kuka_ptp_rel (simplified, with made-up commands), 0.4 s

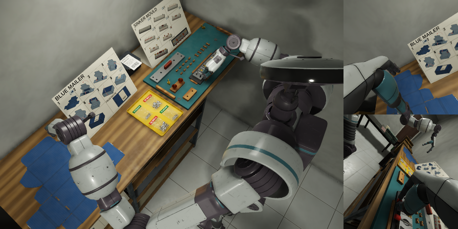R joints -14 52 17 113 91 -67 -79, 446 -436 60, 30 3 -95, 22 97 10, 1, tips 21 44 153, 24 74 155, 9 56 79. L joints 46 43 -17 102 41 -89 21, 728 371 264, 0 0 -100, -100 0 0, 119, tips 21 13 152, 30 -130 154, 6 -130 154. Torso joints 567. Base. Camera 91 633 1342, 26 -47 -84, -86 -52 3

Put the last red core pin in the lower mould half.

R: PTP_REL {A1 -0.09, A2 0.89, A3 0.93, A4 1.10, A5 0.07, A6 -0.51, A7 2.11}
R: GRIP(10.3)
R: SET_thumb({thumb_x -0.5, thumb_y -7.5, thumb_z 0.0})
R: SET_index({index_x -1.1, index_y 6.3, index_z -0.2})
R: SET_middle({middle_x 0.0, middle_y 0.3, middle_z 4.6})
